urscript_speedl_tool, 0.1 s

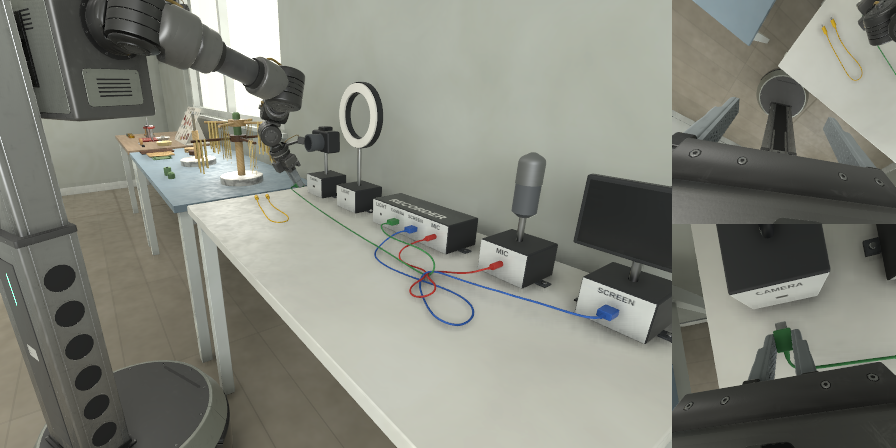R -141 336 1364, 39 88 26, 56 0 -83, 21. L -496 -90 1270, 0 100 0, 85 0 -53, 110. Base. Camera 392, 0 34 94, 100 1 0

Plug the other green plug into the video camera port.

speedl(in_tool([0.010, 0.003, 0.021, 0.00, 0.00, 0.00]), a=5) # right
rq_move(255) # right
speedl(in_tool([0.000, 0.000, 0.000, 0.00, 0.00, 0.00]), a=5) # left
rq_move(0) # left
set_base([0.000, 0.000, 0.00])
